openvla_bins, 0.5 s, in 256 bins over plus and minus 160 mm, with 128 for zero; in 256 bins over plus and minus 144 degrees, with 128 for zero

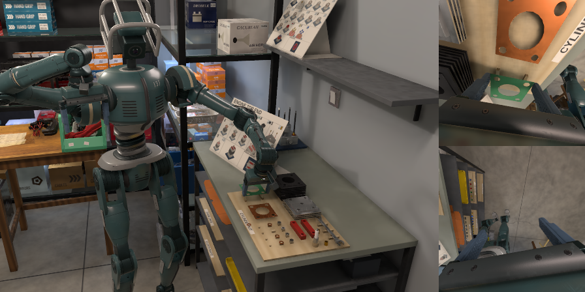R -406 -66 1214, -1 92 40, -82 22 -53, 110. L 145 181 1569, -12 70 71, -97 8 -24, 88. Base. Camera 842, 1 -92 -40

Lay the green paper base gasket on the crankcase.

128 128 128 128 128 128 255 141 100 127 124 129 126 197 128 128 128
